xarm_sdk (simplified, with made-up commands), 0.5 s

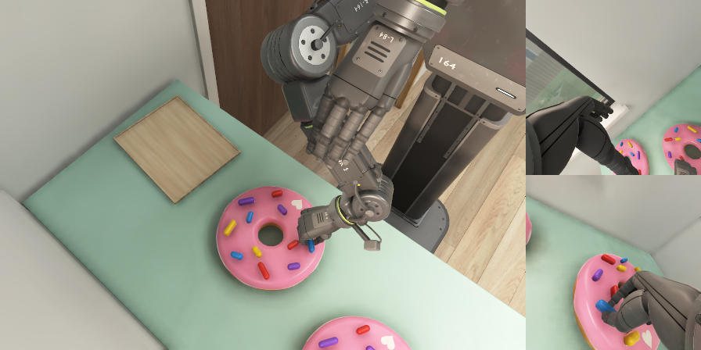R 486 -89 865, 1 0 -100, 71 -71 0, 2, tips 13 29 104, 13 48 105, 6 38 53, -8 36 47, -19 35 43. L 514 -89 1325, 0 0 -100, -100 0 0, 81, tips 13 10 103, 18 -89 104, 3 -90 105, -11 -90 102, -24 -88 86. Base. Camera 783 14 1683, -38 -31 -87, -63 77 1
right.set_servo_cartesian([485.8, -88.6, 864.5, 179.8, -0.3, 44.9])
right.set_gripper_position(19)
right.move_thumb(13.5, 28.8, 104.1)
right.move_index(13.3, 48.3, 105.4)
right.move_middle(5.7, 38.1, 53.0)
right.move_ring(-8.3, 35.8, 47.4)
right.move_little(-18.7, 35.4, 43.1)
left.set_servo_cartesian([514.4, -88.8, 1325.1, 179.9, 0.1, -90.0])
left.set_gripper_position(850)
left.move_thumb(12.6, 10.3, 103.3)
left.move_index(17.7, -89.0, 104.3)
left.move_middle(3.3, -89.5, 105.2)
left.move_ring(-10.5, -90.1, 102.1)
left.move_little(-23.7, -87.9, 85.7)
base.move(0.0, 0.0, 0.0)

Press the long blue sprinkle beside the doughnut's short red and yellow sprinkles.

right.set_servo_cartesian([485.9, -89.3, 862.9, 179.9, -0.2, 44.8])
right.set_gripper_position(0)
right.move_thumb(13.7, 35.6, 102.0)
right.move_index(14.3, 42.4, 103.9)
right.move_middle(5.7, 38.1, 53.4)
right.move_ring(-8.4, 35.0, 48.2)
right.move_little(-18.6, 35.4, 43.4)
left.set_servo_cartesian([515.1, -88.8, 1324.7, 179.8, 0.1, -90.0])
base.move(0.1, 0.0, 0.0)
